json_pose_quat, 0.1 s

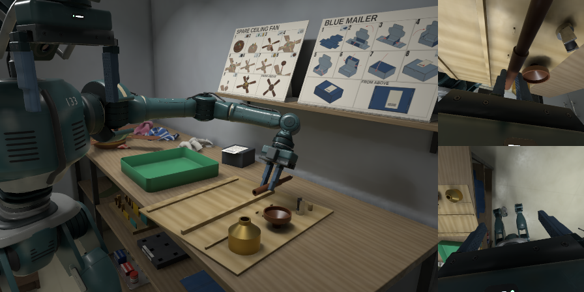R 404 -99 424, 0 0 -100, 0 -100 0, 110. L 440 488 98, -11 -48 -87, 98 -21 0, 20. Base. Camera 824 -357 477, -54 80 -26, 83 56 1
{"right": {"position": [0.404, -0.099, 0.424], "rotation": [0.000, -1.000, 0.000, 0.000], "gripper": 0.110}, "left": {"position": [0.440, 0.488, 0.098], "rotation": [0.161, 0.754, 0.606, -0.199], "gripper": 0.020}, "base": [0.000, 0.000, 0.000]}

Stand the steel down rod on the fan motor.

{"right": {"position": [0.405, -0.100, 0.423]}, "left": {"position": [0.440, 0.488, 0.135], "rotation": [0.161, 0.753, 0.605, -0.201], "gripper": 0.000}}
